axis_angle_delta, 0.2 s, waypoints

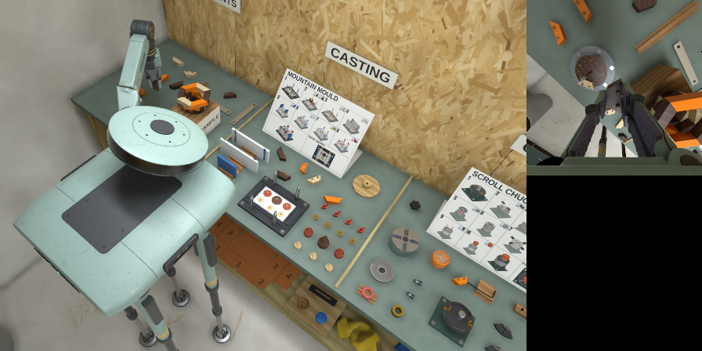R 516 525 208, 0 -1 -100, 78 -62 1, 21. Base. Camera -249 -577 1318, 49 33 -81, 61 -79 5

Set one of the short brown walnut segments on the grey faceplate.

position: -1.4 2.7 -5.0; rotation: 0.06 0.00 1.00 7.1; gripper: 1.2
base: 0.0 0.0 0.0
